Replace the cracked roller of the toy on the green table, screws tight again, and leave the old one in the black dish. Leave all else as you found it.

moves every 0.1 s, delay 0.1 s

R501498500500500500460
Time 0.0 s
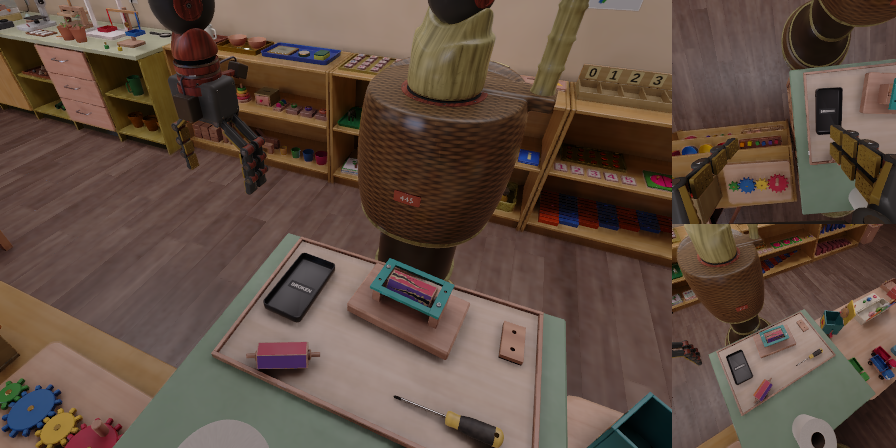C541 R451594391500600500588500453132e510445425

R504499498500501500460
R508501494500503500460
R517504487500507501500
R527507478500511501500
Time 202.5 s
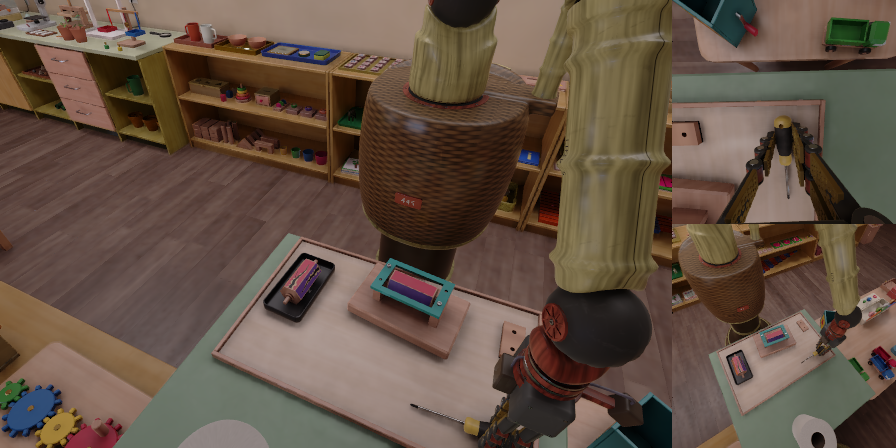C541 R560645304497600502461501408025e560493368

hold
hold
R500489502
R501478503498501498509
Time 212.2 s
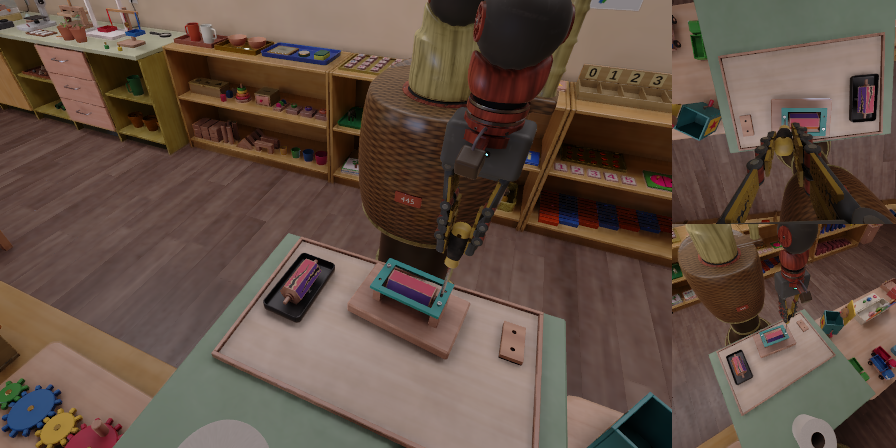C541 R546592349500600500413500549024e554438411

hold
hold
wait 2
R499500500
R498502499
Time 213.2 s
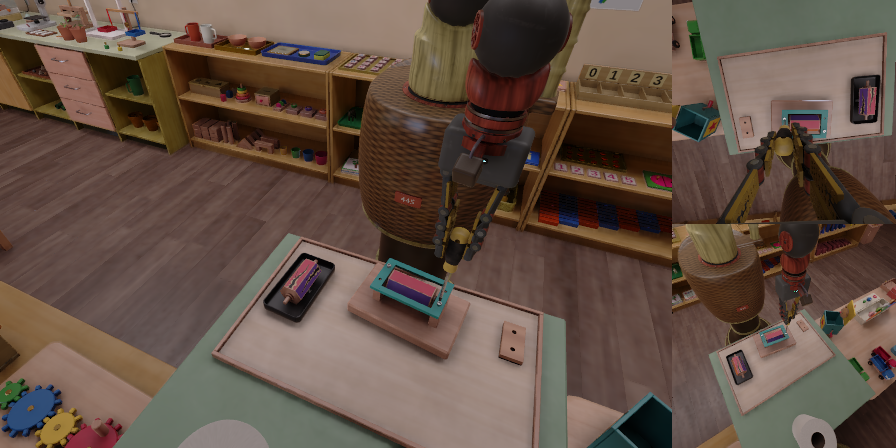C541 R545594348500600500413500549024e553439409

R500501502
R500502502
hold
hold
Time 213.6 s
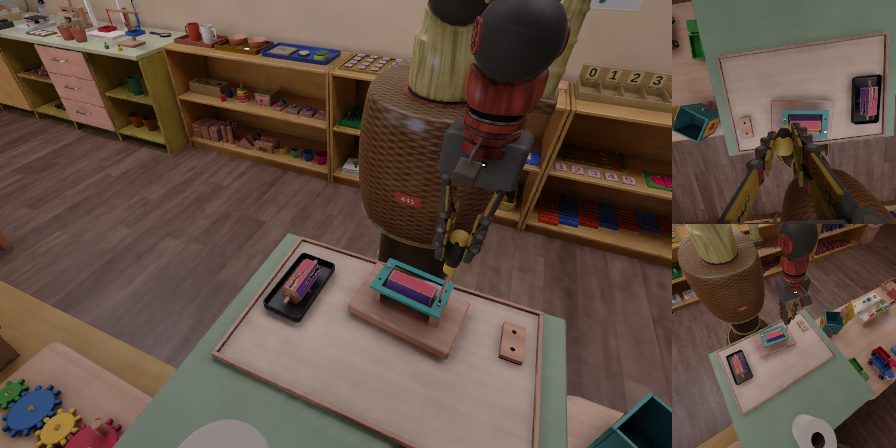C541 R545595348500600500413500549024e553440408

hold
R499500502500511500500
R499501503500523500500
R499501503500529500500
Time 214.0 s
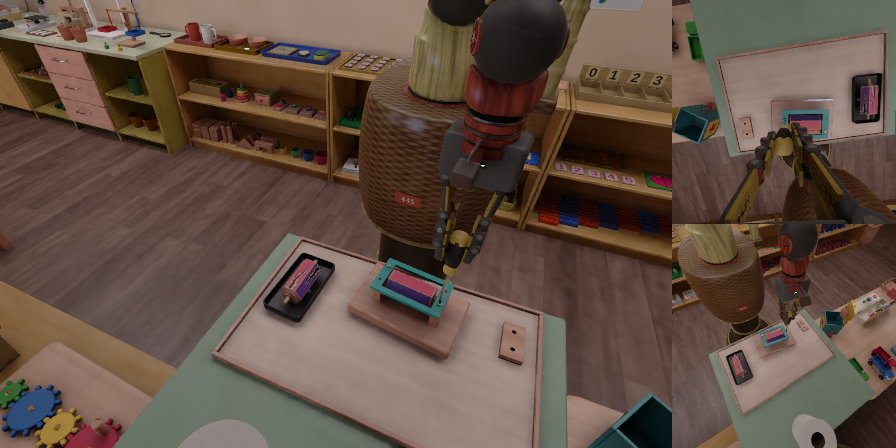C541 R545595348500600500416500554024e553440408

R499501503500529500500
R499501502501529500500
R500501502501529499500
R500501502500529499500
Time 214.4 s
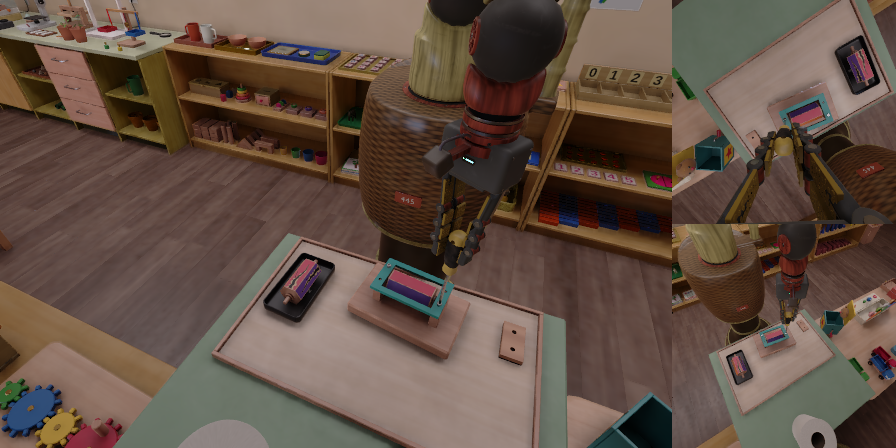C541 R545595349500600499444501583024e553440408

R500501503500529500500
R500501503500529499500
R500501503500529499500
R500501503500529499500
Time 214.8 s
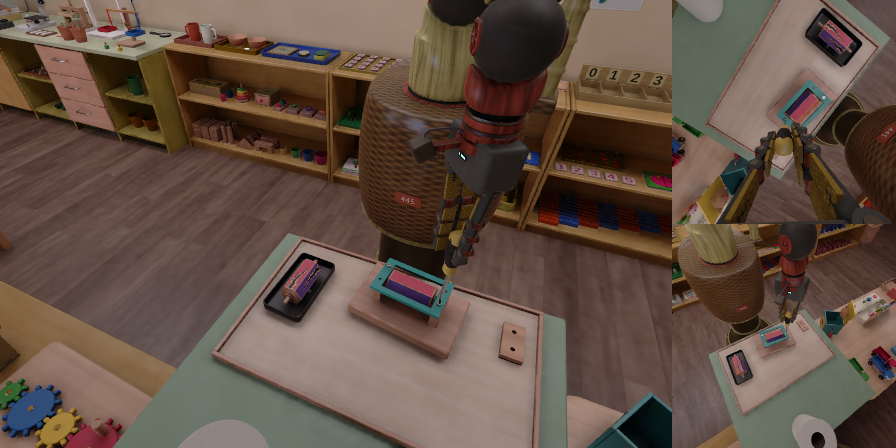C541 R545595349499600499483500599024e553440408

R500501502500529499500
R500501502500529499500
R500501502500529499500
R500501502500529499500
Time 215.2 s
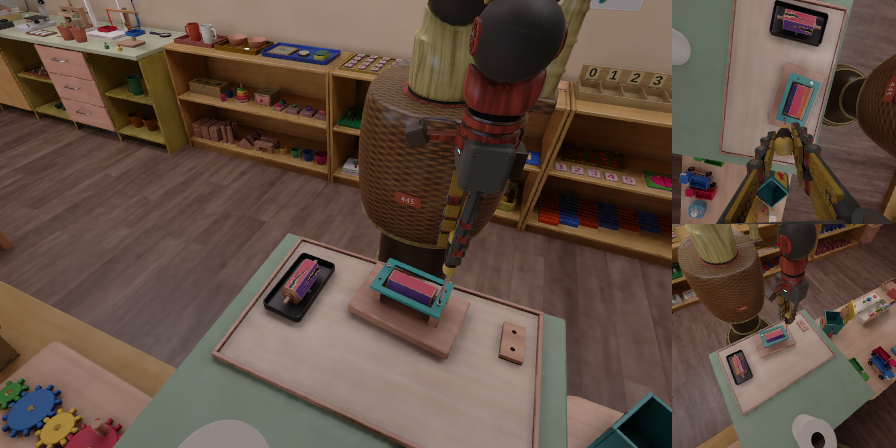C541 R545595349499600500524501597024e553440408

R500501502500531499500
R501501503500540499500
R501501503499550499500
R501501503499555499500
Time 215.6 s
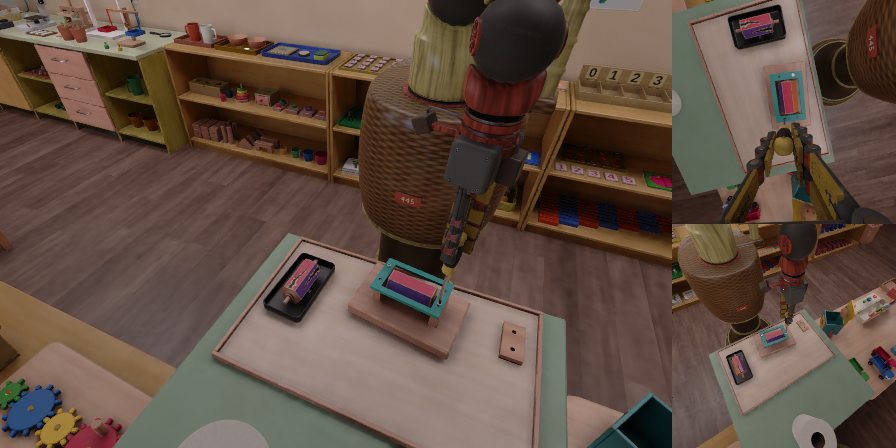C541 R545595349499600500566500575024e553440408

R501501502499556498500
R501501501499556498500
R501501501499556499500
R501501501499556499500
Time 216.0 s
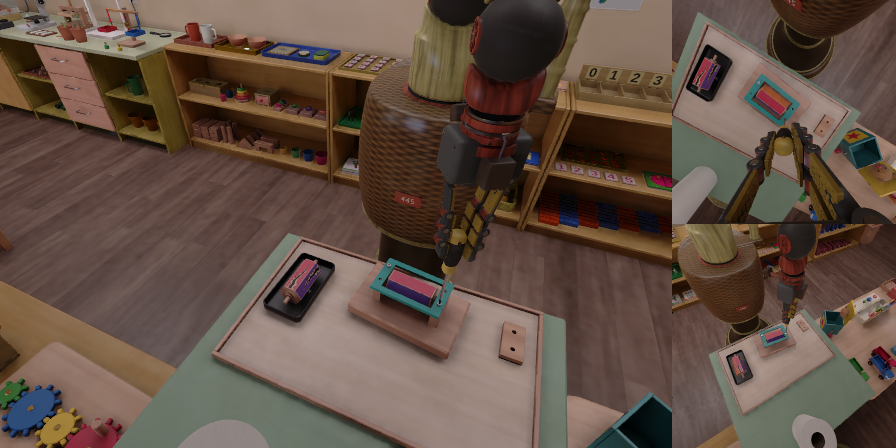C541 R545595350499600500600501505024e553440408

R501501501499556499500
R501501501499556499500
R501501501499556499500
R501501500499556500500
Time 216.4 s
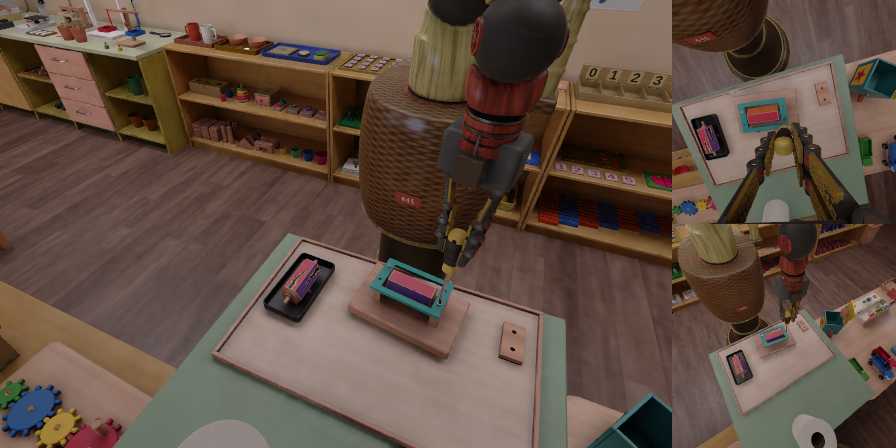C541 R545596350500600501573501432024e553440408

R500501500499557500500
R500501500499557500500
R500501500499556500500
R500501500499556500500
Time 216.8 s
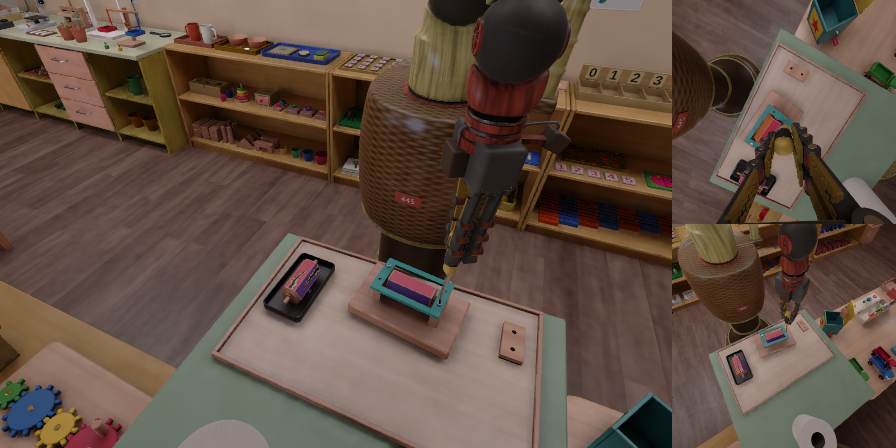C541 R546596350500600501501501400024e553440408

R499501500499552500500
R499501501499534500500
hold
hold
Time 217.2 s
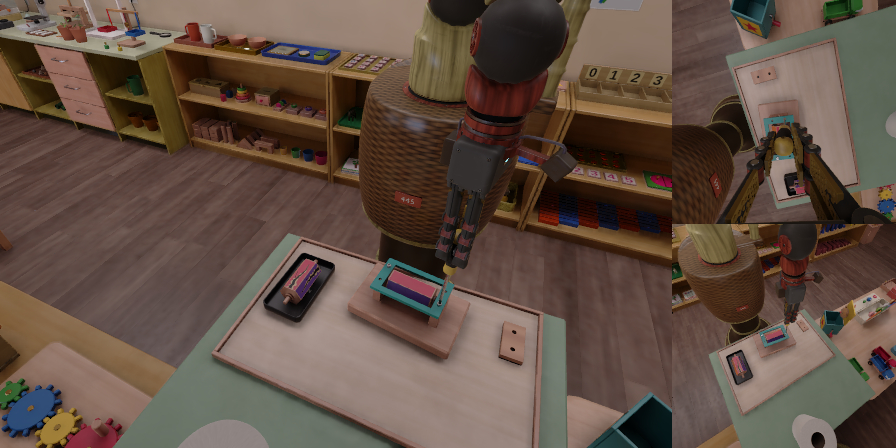C541 R546596349501600500438501422024e553440408

hold
R500497501
R500494501500496501500
R500493501500476500500
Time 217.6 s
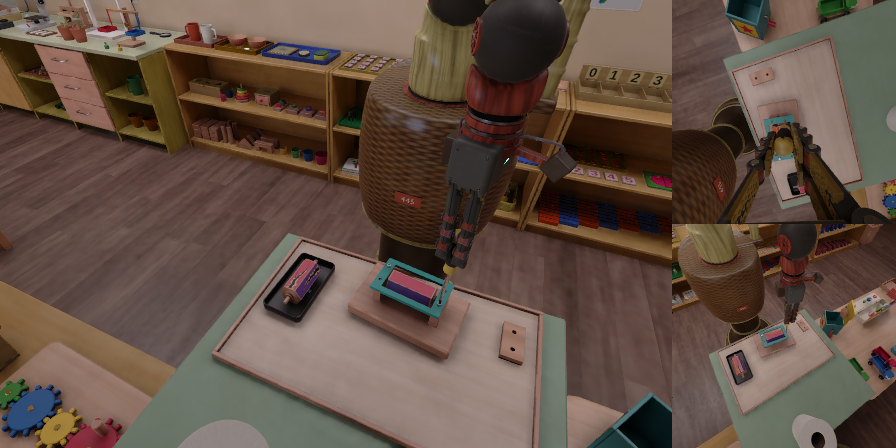C541 R546595349500600500437500423024e553440408

R500495502500453500500
R499498502500441500500
R499498502500438500500
R499498502500438500500
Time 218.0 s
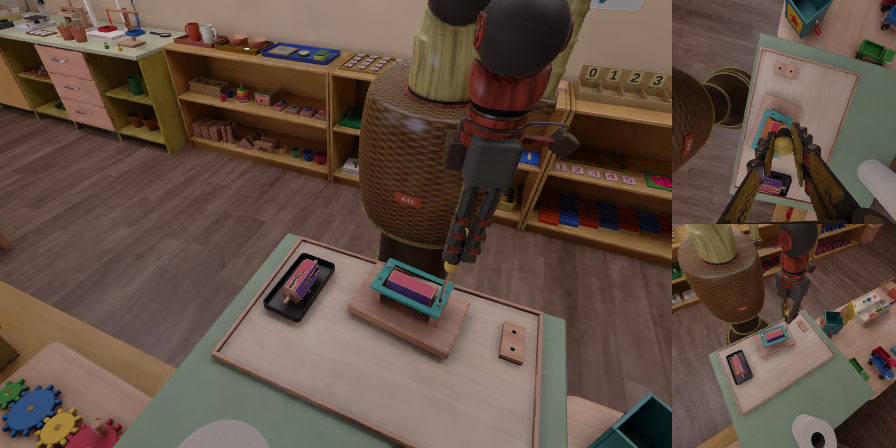C541 R546594349500600500498500400024e553439409

R498498502500439500500
R498499502500439500500
R498499502500438500500
R499499501500438500500
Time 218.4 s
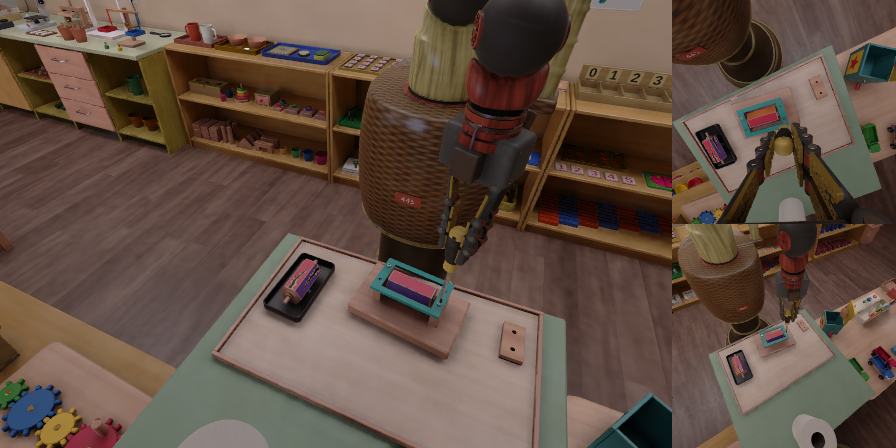C541 R545594350500600500577500436024e553439409

R499498501500438500500
R499498501500438500500
R499498501500438500500
R499499501500438500500
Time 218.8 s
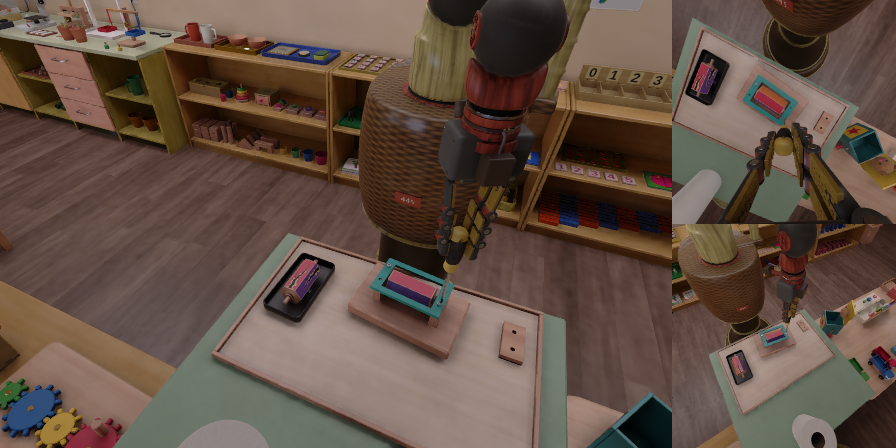C541 R545594350500600500598500520024e553439409

R499499500500438500500
R499499500500438500500
R499498500499438500500
R500498500499438500500
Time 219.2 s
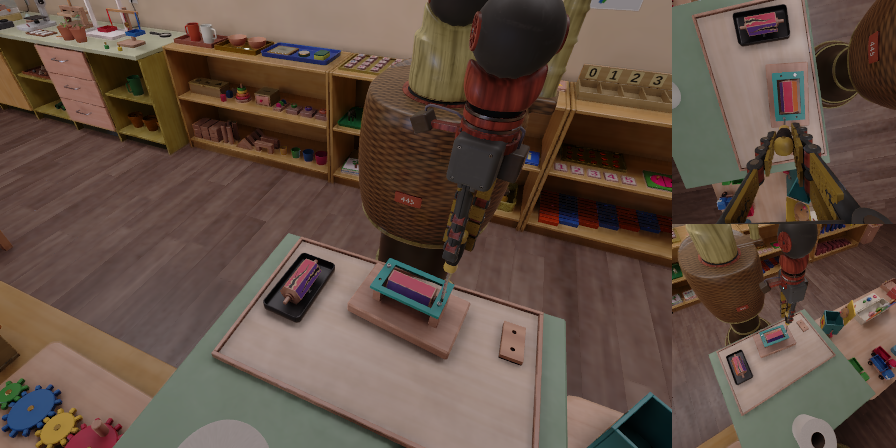C541 R545594349500600500545500589024e553439408

R500498501500438500500
R500498501500438500500
R500499500500438500500
R501499500500438500500
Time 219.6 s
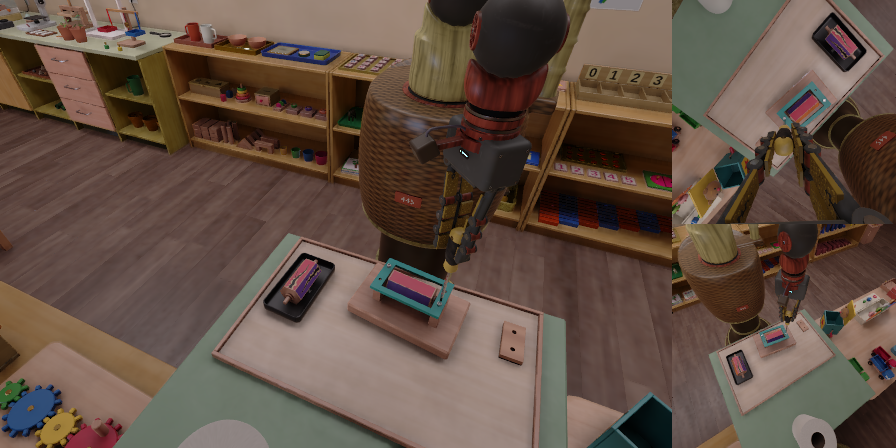C541 R545594349500600500458500591024e553439408

R501499501500442500500
R500498501499463500500
hold
R500498502500498500500
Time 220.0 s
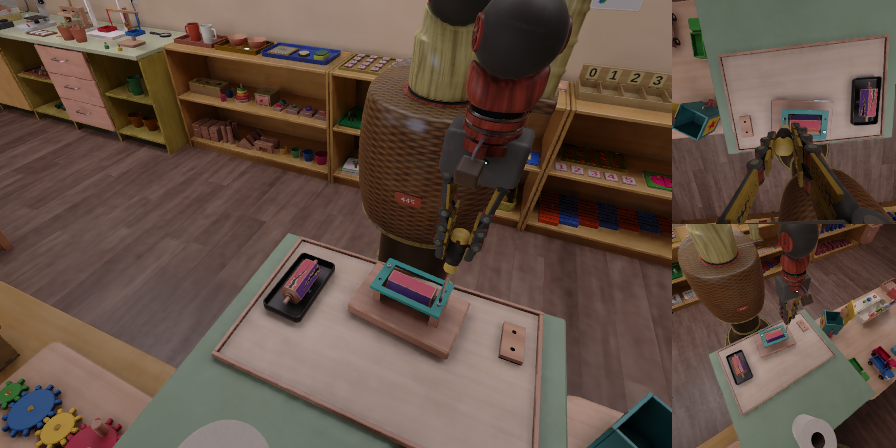C541 R545594348500600500411500546024e553439408

R500499502
hold
R499501501
R499502501500501500500
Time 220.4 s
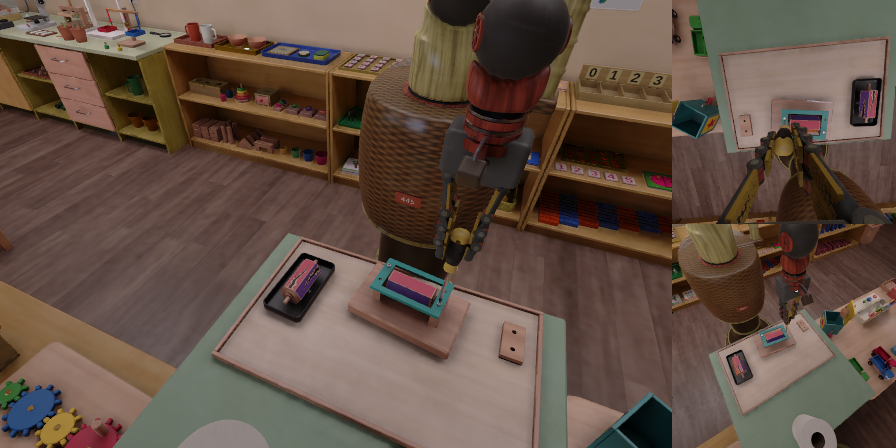C541 R545594349500600500411500545024e553439408

R500503501500504500500
R500502502500507500500
R500502502500512500500
R499502503500518500500
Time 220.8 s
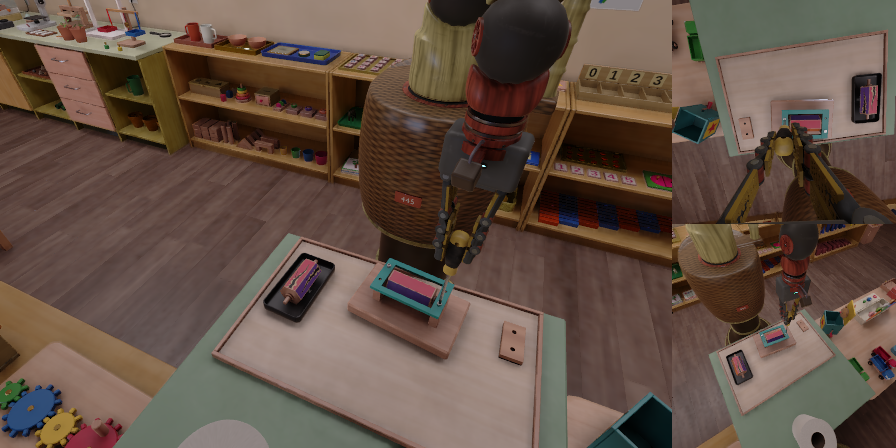C541 R545595348500600500414500552024e553440407

R499502503500521500500
R499501503500523499500
R499501503500527500500
R500501503500533500500
